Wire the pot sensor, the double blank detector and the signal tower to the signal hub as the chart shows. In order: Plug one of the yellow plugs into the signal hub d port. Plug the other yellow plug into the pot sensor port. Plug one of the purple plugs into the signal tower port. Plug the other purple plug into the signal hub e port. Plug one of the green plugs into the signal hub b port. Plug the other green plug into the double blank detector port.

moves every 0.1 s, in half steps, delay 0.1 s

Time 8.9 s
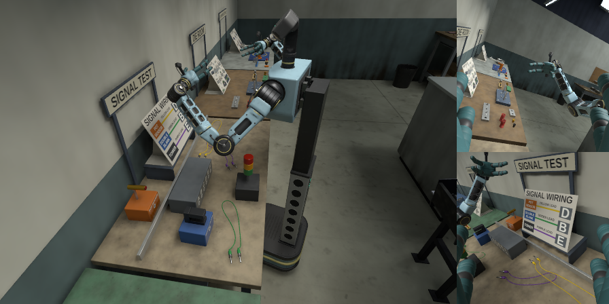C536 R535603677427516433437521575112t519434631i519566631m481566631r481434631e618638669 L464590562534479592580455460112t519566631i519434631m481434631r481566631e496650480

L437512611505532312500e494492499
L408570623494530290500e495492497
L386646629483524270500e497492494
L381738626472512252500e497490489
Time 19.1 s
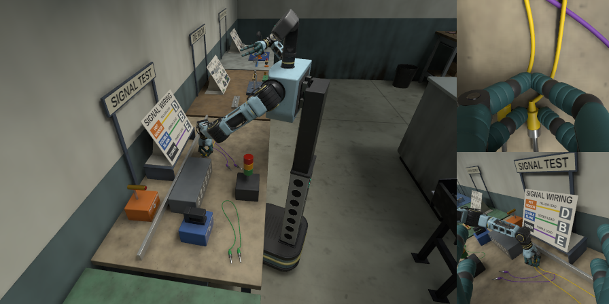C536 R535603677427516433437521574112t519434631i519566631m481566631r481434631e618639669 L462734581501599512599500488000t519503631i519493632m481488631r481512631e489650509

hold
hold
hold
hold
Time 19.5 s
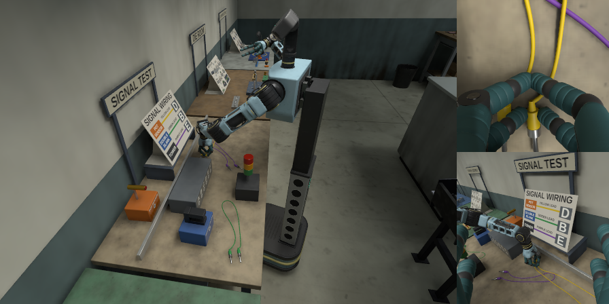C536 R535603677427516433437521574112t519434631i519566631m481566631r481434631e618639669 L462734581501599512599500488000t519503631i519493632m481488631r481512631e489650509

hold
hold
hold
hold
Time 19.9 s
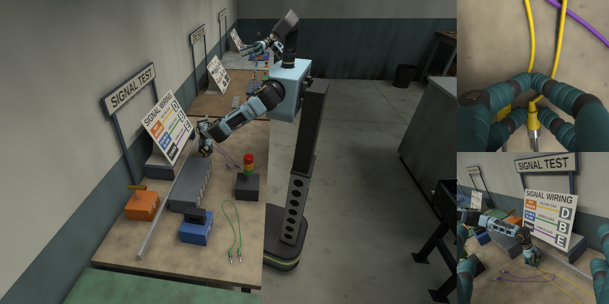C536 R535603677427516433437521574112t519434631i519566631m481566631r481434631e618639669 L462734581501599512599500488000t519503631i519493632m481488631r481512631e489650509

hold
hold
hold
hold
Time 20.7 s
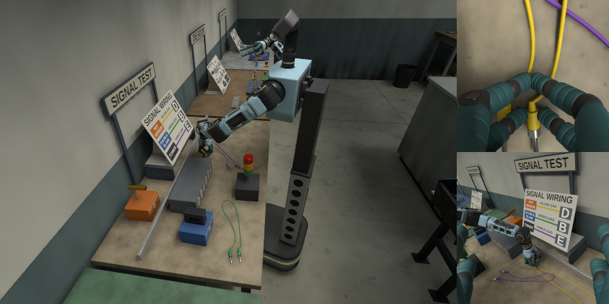C536 R535603677427516433437521574112t519434631i519566631m481566631r481434631e618639669 L462734581501599512599500488000t519503631i519493632m481488631r481512631e489650509

hold
hold
hold
hold
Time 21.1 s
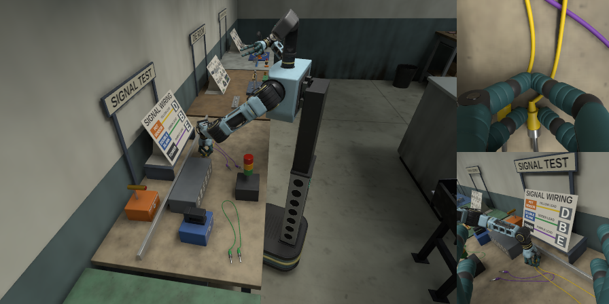C536 R535603677427516433437521574112t519434631i519566631m481566631r481434631e618639669 L462734581501599512599500488000t519503631i519493632m481488631r481512631e489650509

hold
hold
hold
hold
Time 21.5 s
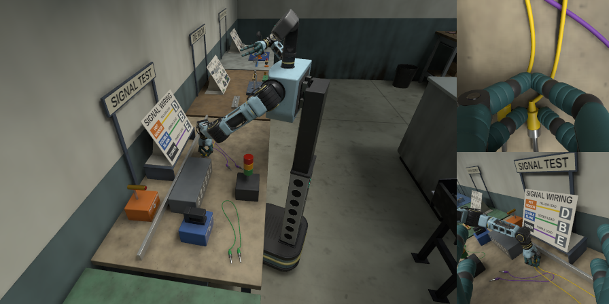C536 R535603677427516433437521574112t519434631i519566631m481566631r481434631e618639669 L462734581501599512599500488000t519503631i519493632m481488631r481512631e489650509

hold
hold
hold
hold
hold
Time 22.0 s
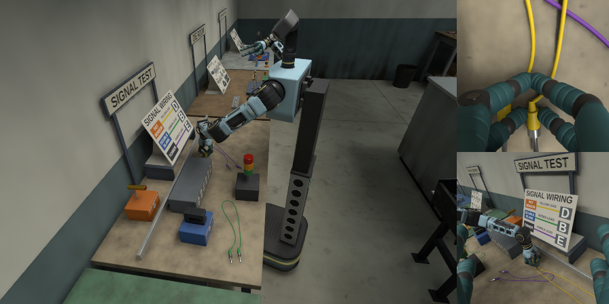C536 R535603677427516433437521574112t519434631i519566631m481566631r481434631e618639669 L462734581501599512599500488000t519503631i519493632m481488631r481512631e489650509

hold
hold
hold
hold
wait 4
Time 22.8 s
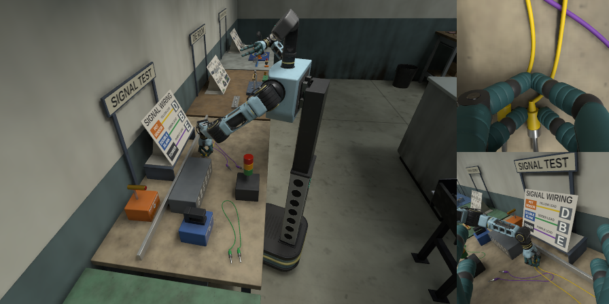C536 R535603677427516433437521574112t519434631i519566631m481566631r481434631e618639669 L462734581501599512599500488000t519503631i519493632m481488631r481512631e489650509

hold
hold
hold
hold
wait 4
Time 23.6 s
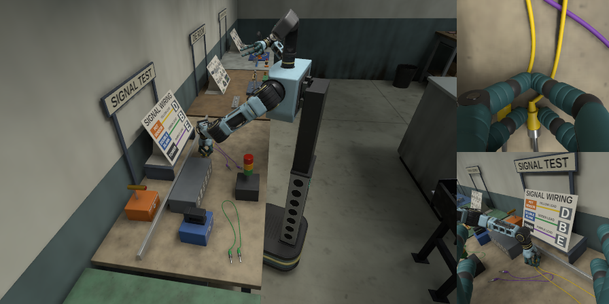C536 R535603677427516433437521574112t519434631i519566631m481566631r481434631e618639669 L462734581501599512599500488000t519503631i519493632m481488631r481512631e489650509

hold
hold
hold
hold
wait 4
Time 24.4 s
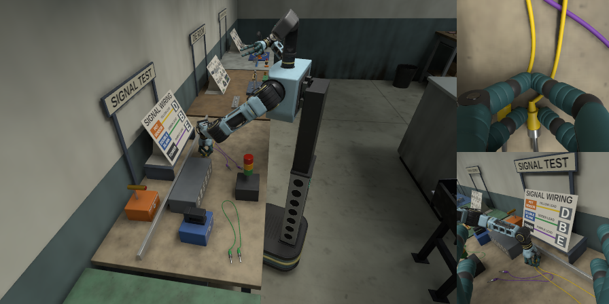C536 R535603677427516433437521574112t519434631i519566631m481566631r481434631e618639669 L462734581501599512599500488000t519503631i519493632m481488631r481512631e489650509

hold
hold
hold
hold
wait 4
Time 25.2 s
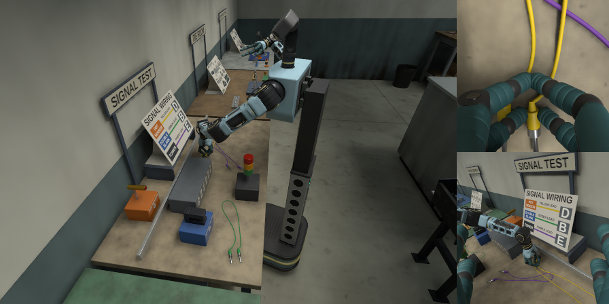C536 R535603677427516433437521574112t519434631i519566631m481566631r481434631e618639669 L462734581501599512599500488000t519503631i519493632m481488631r481512631e489650509

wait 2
L502494497
L502484497
L504466493502504501500
L506450490502508501500
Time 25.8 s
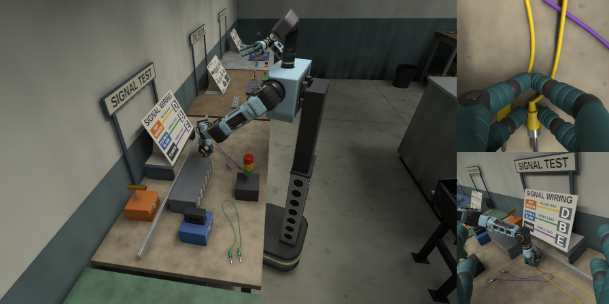C536 R535603677427516433437521574112t519434631i519566631m481566631r481434631e618639669 L462734581501599512599500488000t519503631i519493632m481488631r481512631e489650509

L510436478500516500500
L518426469498524499500
L523424455498534499500
L528424447498542499500
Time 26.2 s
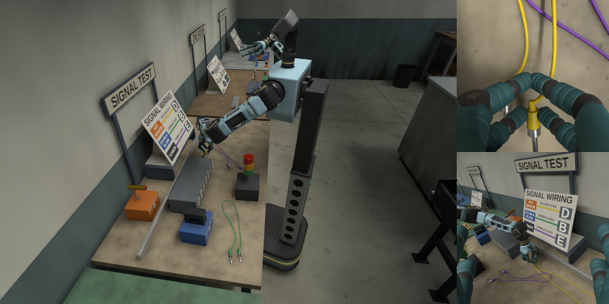C536 R535603677427516433437521574112t519434631i519566631m481566631r481434631e618639669 L464725579501599512598501481000t519503631i519493632m481488631r481512631e487647503

L529426441499548497500
L531426437499550497500
L533432434499552497500
L535438430501552498500e499456433
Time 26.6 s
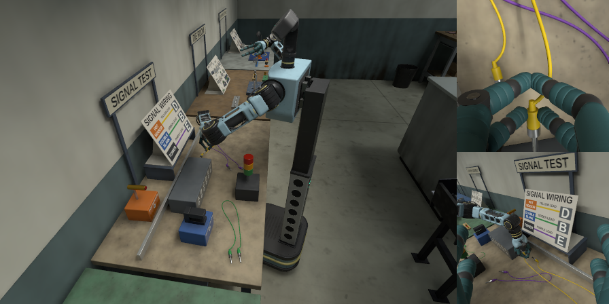C536 R535603677427516433437521574112t519434631i519566631m481566631r481434631e618639669 L468713570504599511591501459000t519503631i519493632m481488631r481512631e485641492

L538450425499552497500
L539462419498550499500
L540478412498550499500
L541488406498552499500
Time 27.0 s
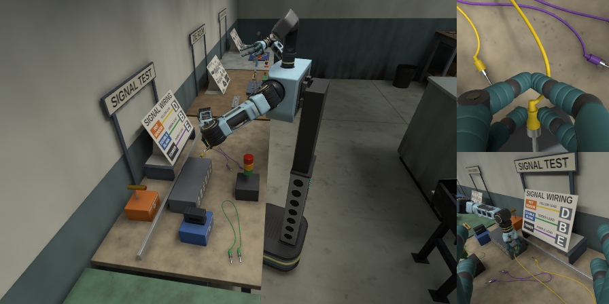C536 R535603677427516433437521574112t519434631i519566631m481566631r481434631e618638669 L473704559507599510576501435000t519503631i519493632m481488631r481512631e486635480

L541496404499552497500
L540500401499552497500
L538500400499550497500
L536500399498550499500
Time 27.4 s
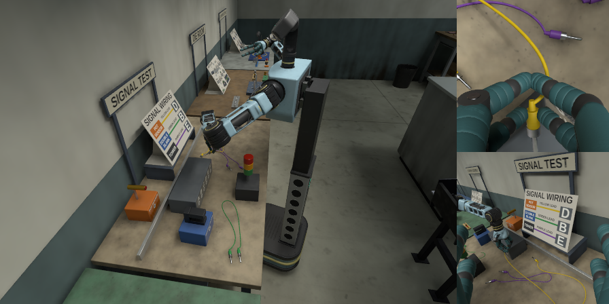C536 R535603677427516433437521574112t519434631i519566631m481566631r481434631e618638669 L480703545509599507555501417000t519503631i519493632m481488631r481512631e490630468

L532500399498550499500
L532504399498552499500
L529508399498552499500
L528512401498550499500
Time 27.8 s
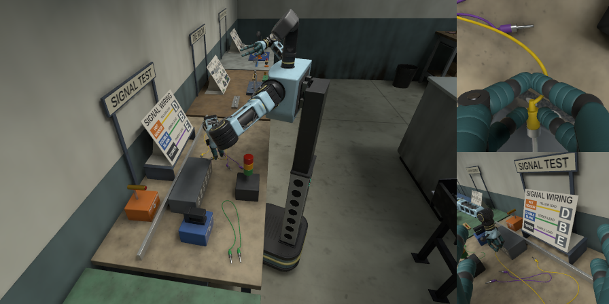C536 R535603677427516433437521574112t519434631i519566631m481566631r481434631e618638669 L485703529511599504531501405000t519503631i519493632m481488631r481511631e498623457

L526518402498550499500
L527524403498550499500
L525532406500548500500
L521538413500546500500
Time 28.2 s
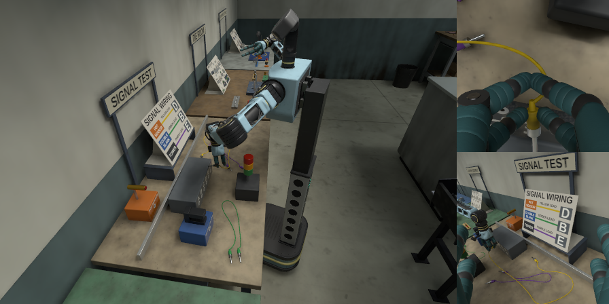C536 R535603677427516433437521574112t519434631i519566631m481566631r481434631e618638669 L489706513512599501503500400000t519503631i519493632m481488631r481511631e506616449

L519546426500538500500
L515556442498530499500
L510562462498520499500
L507564479
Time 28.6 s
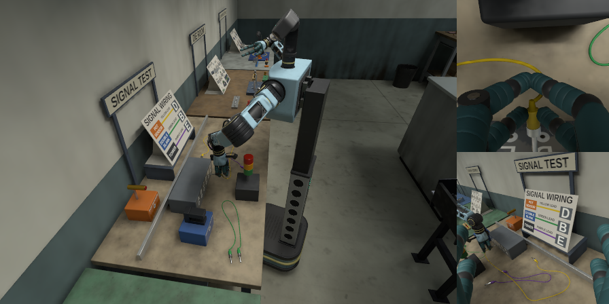C536 R535603677427516433437521574112t519434631i519566631m481566631r481434631e618638669 L492713501512599498481501402000t519503631i519493632m481488631r481511631e510612446

L504554489
L503540495
hold
hold
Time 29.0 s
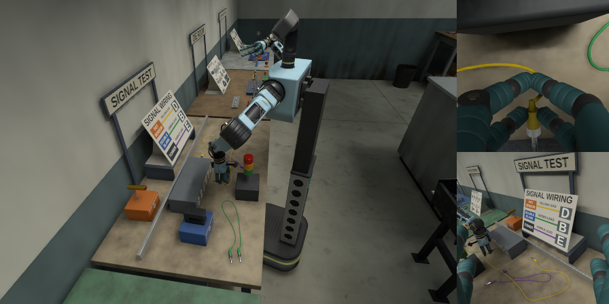C536 R534603677427516433437521574112t519434631i519566631m481566631r481434631e618638669 L493722499512599497476500403000t519503631i519493632m481488631r481511631e508616448

hold
hold
hold
hold
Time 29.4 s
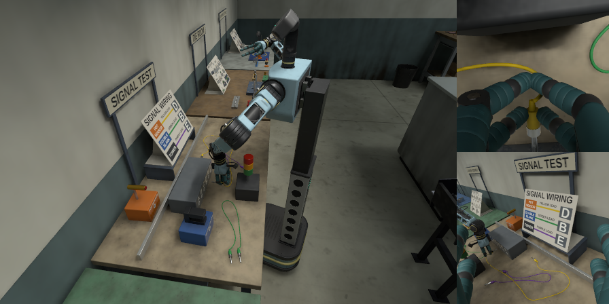C536 R535603677427516433437521574112t519434631i519566631m481566631r481434631e618638669 L493723499512599497476500403000t519503631i519493632m481488631r481511631e508617448

L500500500
hold
hold
L502500501
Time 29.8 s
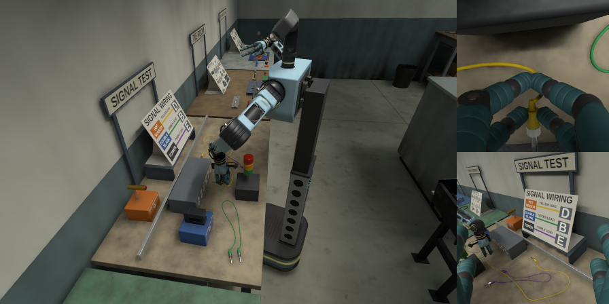C536 R535603677427516433437521574112t519434631i519566631m481566631r481434631e618638669 L493723499512599497476500403000t519503631i519493632m481488631r481511631e508617448

hold
hold
L501500498
hold
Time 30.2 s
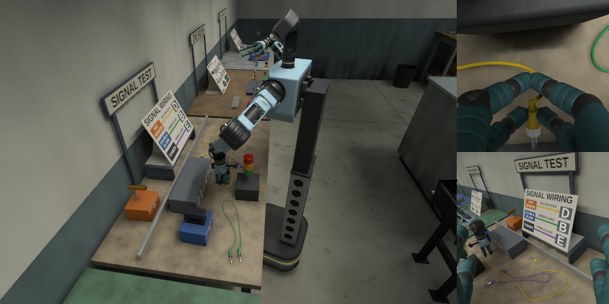C536 R535603677427516433437521574112t519434631i519566631m481566631r481434631e618638669 L493723499512599497476500403000t519503631i519493632m481488631r481511631e508617448

hold
hold
hold
L496502500
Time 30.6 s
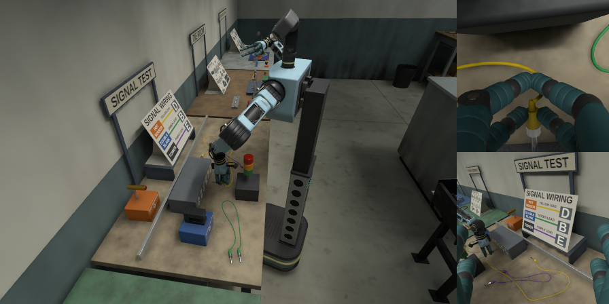C536 R535603677427516433437521574112t519434631i519566631m481566631r481434631e618638669 L493723499512599497476500403000t519503631i519493632m481488631r481511631e508617448

L489504499502498501500
L479506500
L475508500500496500500
L475506500500496500500
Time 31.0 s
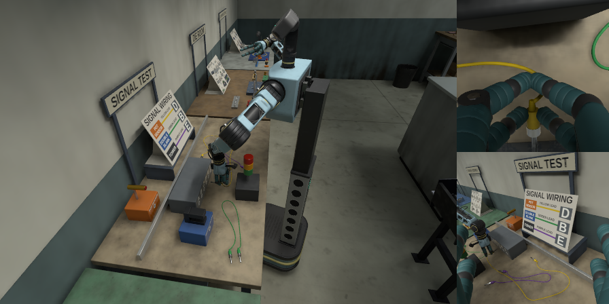C536 R535603677427516433437521574112t519434631i519566631m481566631r481434631e618638669 L491724499512599498477500403000t519503631i519493632m481488631r481511631e507618448

L481504501
L488502500
L496500500
hold
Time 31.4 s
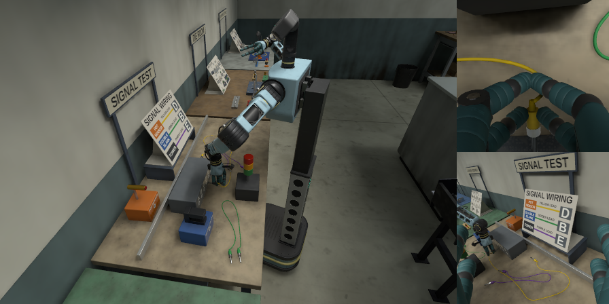C536 R534603677427516433437521574112t519434631i519566631m481566631r481434631e618638669 L488725499512599498478500402000t519503631i519493632m481488631r481511631e506619449

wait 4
L501498498
L498498499500498500500
L493498501
L488498500
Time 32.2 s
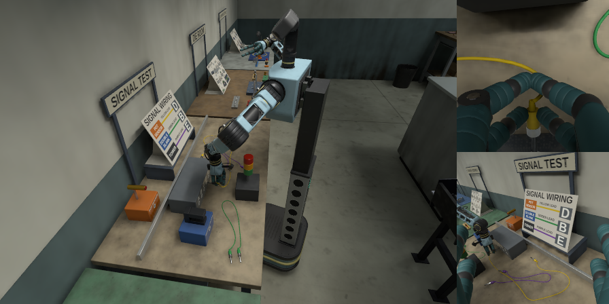C536 R535603677427516433437521574112t519434631i519566631m481566631r481434631e618638669 L487725499512599498479500402000t519503631i519493632m481488631r481511631e506619449

L488500500
L490500501
L493500501
hold
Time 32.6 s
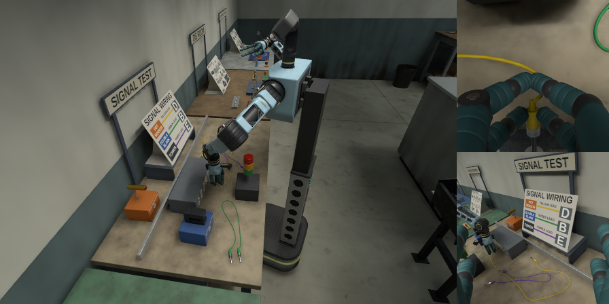C536 R534603677427516433437521574112t519434631i519566631m481566631r481434631e618638669 L485725500512599498479500402000t519503631i519493632m481488631r481511631e506619450

hold
hold
hold
hold
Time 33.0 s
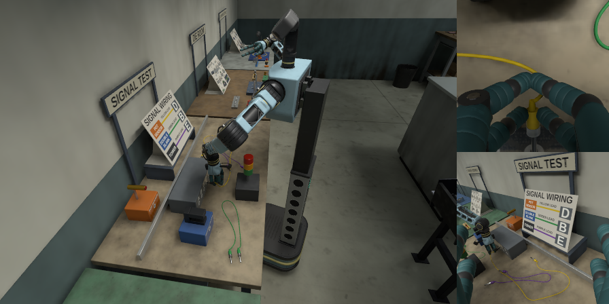C536 R535603677427516433437521574112t519434631i519566631m481566631r481434631e618638669 L485725500512599498479500402000t519503631i519493632m481488631r481511631e505620450

hold
L493500501500500504500t500484491i500527484m500524488r500477488
L483500502501500507500t500481489i500530481m500527485r500474485
L473500503501500510500i500530480r500473484
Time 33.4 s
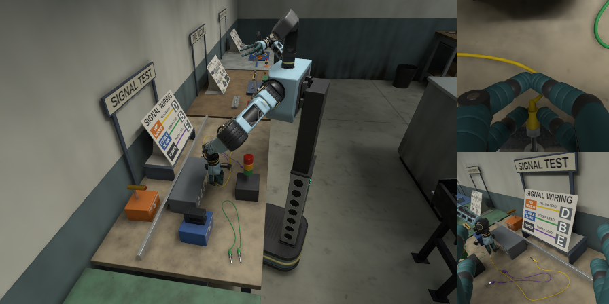C536 R535603677427516433437521574112t519434631i519566631m481566631r481434631e618638669 L484725500511599498479500402000t519503631i519493632m481489631r481511631e505620450

L468500505503500511500m500527484
L465500505503500511500
L466502504501500510500t500481488i500530480
L468502505
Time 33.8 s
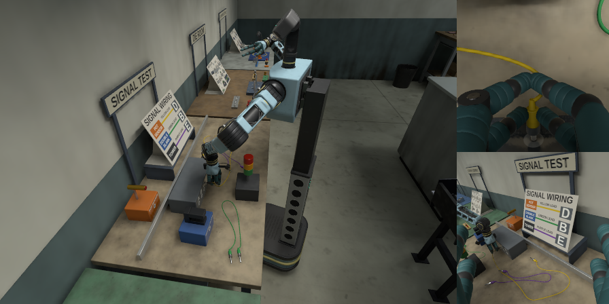C536 R535602677427516433437521574112t519434631i519566631m481566631r481434631e618638669 L481725500507600499479500402000t519503631i519493632m481489631r481511630e505620450

L471502502501500507500
Lt500481489r500473485
hold
L494500499
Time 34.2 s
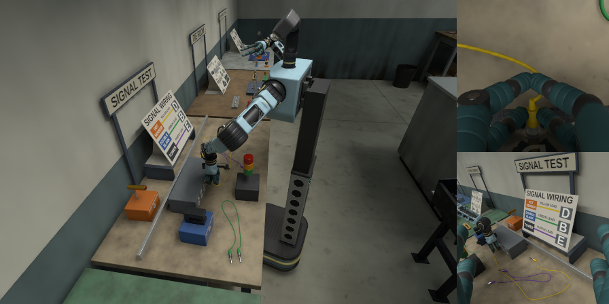C536 R535603677427516433437521574112t519434631i519566631m481566631r481434631e618638669 L478725501504600499479499402000t519503631i519493632m481489631r481511630e504621451

L499500497
L504500497
L508500498
hold
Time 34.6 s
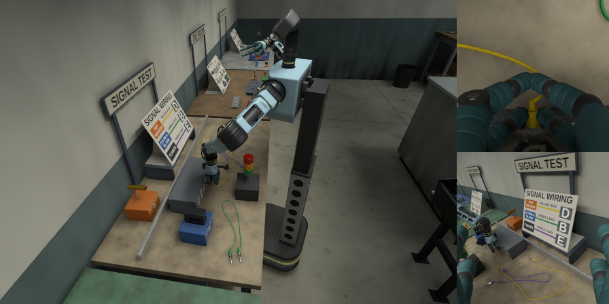C536 R535603677427516433437521575112t519434631i519566631m481566631r481434631e618638669 L479725501503600499479499402000t519503631i519493632m481489631r481511630e505620450

hold
hold
hold
hold
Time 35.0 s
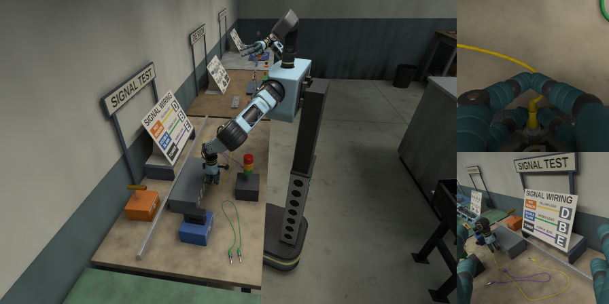C536 R534603677427516434437521575112t519434631i519566631m481566631r481434631e618638669 L479725501503600499479499402000t519503631i519493632m481489631r481511630e505620450

hold
hold
hold
hold
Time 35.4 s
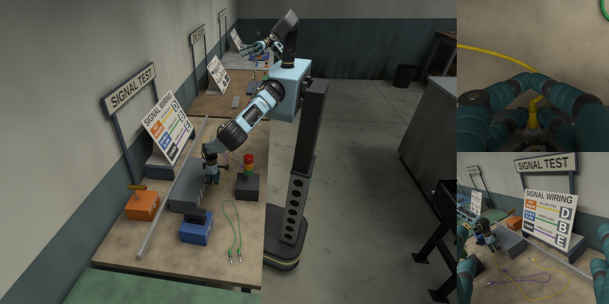C536 R534603677427516433437521574112t519434631i519566631m481566631r481434631e618638669 L479725501503600499479499402000t519503631i519493632m481489631r481511630e505620450

hold
hold
hold
hold
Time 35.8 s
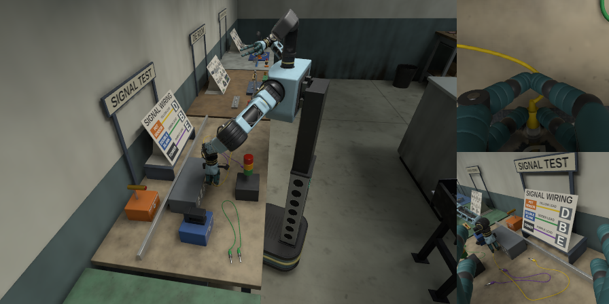C536 R534603677427516433437521574112t519434631i519566631m481566631r481434631e618638669 L479725501503600499479499402000t519503631i519493632m481489631r481511630e505620450

hold
hold
hold
hold
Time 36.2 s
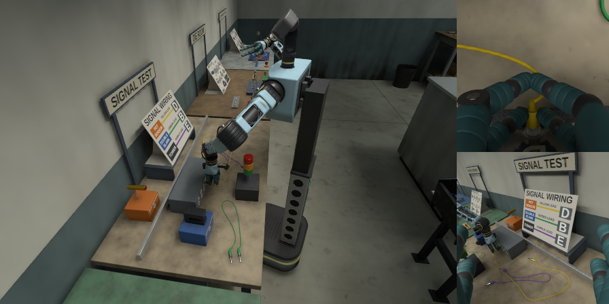C536 R534603677427516433437521574112t519434631i519566631m481566631r481434631e618638669 L479725501503600499479499402000t519503631i519493632m481489631r481511630e505620450

hold
hold
hold
hold
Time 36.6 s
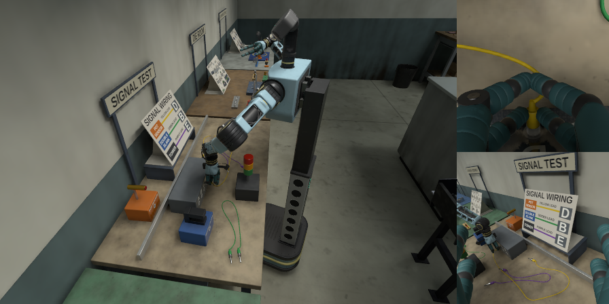C536 R534603677427516433437521574112t519434631i519566631m481566631r481434631e618638669 L479725501503600499479499402000t519503631i519493632m481489631r481511630e505620450

hold
hold
hold
hold
